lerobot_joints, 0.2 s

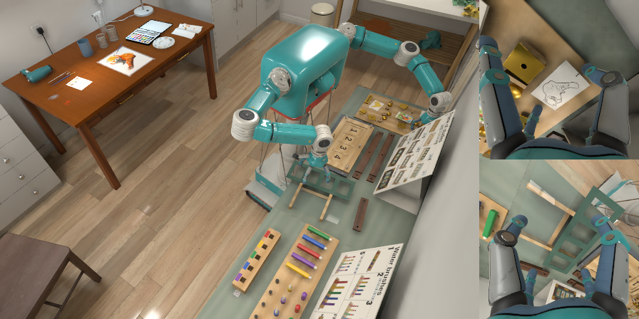R joints 65 93 -67 123 96 -80 -45, 362 -393 161, -1 -1 -100, -1 100 -1, 118, tips 0 -66 123, 67 0 123, 0 66 123, -66 0 123. L joints 72 42 -81 59 -90 73 35, 578 292 22, 0 0 -100, 100 9 0, 89, tips 0 51 123, 96 0 109, 0 -51 123, -95 0 110. Torso joints 463. Base. Camera 738 -1179 1246, -46 44 -77, 73 69 -4
{"right_j1.pos": 65.1, "right_j2.pos": 92.9, "right_j3.pos": -66.9, "right_j4.pos": 122.9, "right_j5.pos": 95.5, "right_j6.pos": -79.8, "right_j7.pos": -45.3, "right_grip.pos": 94, "right_thumb_x.pos": 0.0, "right_thumb_y.pos": -66.1, "right_thumb_z.pos": 123.5, "right_index_x.pos": 66.5, "right_index_y.pos": 0.0, "right_index_z.pos": 123.3, "right_middle_x.pos": 0.0, "right_middle_y.pos": 65.5, "right_middle_z.pos": 123.3, "right_ring_x.pos": -66.4, "right_ring_y.pos": 0.0, "right_ring_z.pos": 123.3, "left_j1.pos": 72.3, "left_j2.pos": 42.4, "left_j3.pos": -80.5, "left_j4.pos": 58.9, "left_j5.pos": -90.4, "left_j6.pos": 73.3, "left_j7.pos": 35.3, "left_grip.pos": 70, "left_thumb_x.pos": 0.0, "left_thumb_y.pos": 51.3, "left_thumb_z.pos": 123.4, "left_index_x.pos": 96.1, "left_index_y.pos": 0.0, "left_index_z.pos": 108.6, "left_middle_x.pos": 0.0, "left_middle_y.pos": -50.8, "left_middle_z.pos": 123.1, "left_ring_x.pos": -94.8, "left_ring_y.pos": 0.0, "left_ring_z.pos": 109.8, "t1.pos": 463.5, "forward.pos": 0.0, "left.pos": 0.0, "turn_left.pos": 0.0}

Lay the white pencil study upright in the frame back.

{"right_j1.pos": 65.1, "right_j2.pos": 92.9, "right_j3.pos": -66.9, "right_j4.pos": 122.8, "right_j5.pos": 95.5, "right_j6.pos": -79.8, "right_j7.pos": -45.3, "right_grip.pos": 94, "right_thumb_x.pos": 0.0, "right_thumb_y.pos": -66.0, "right_thumb_z.pos": 123.5, "right_index_x.pos": 65.9, "right_index_y.pos": 0.0, "right_index_z.pos": 123.2, "right_middle_x.pos": 0.0, "right_middle_y.pos": 65.9, "right_middle_z.pos": 123.2, "right_ring_x.pos": -65.9, "right_ring_y.pos": 0.0, "right_ring_z.pos": 123.2, "left_j1.pos": 72.2, "left_j2.pos": 42.4, "left_j3.pos": -80.5, "left_j4.pos": 58.8, "left_j5.pos": -90.4, "left_j6.pos": 73.2, "left_j7.pos": 35.3, "left_grip.pos": 70, "left_thumb_x.pos": 0.0, "left_thumb_y.pos": 50.9, "left_thumb_z.pos": 122.6, "left_index_x.pos": 96.4, "left_index_y.pos": 0.0, "left_index_z.pos": 109.0, "left_middle_x.pos": 0.0, "left_middle_y.pos": -51.2, "left_middle_z.pos": 123.1, "left_ring_x.pos": -97.0, "left_ring_y.pos": 0.0, "left_ring_z.pos": 108.4, "t1.pos": 463.5, "forward.pos": 0.0, "left.pos": 0.0, "turn_left.pos": 0.0}
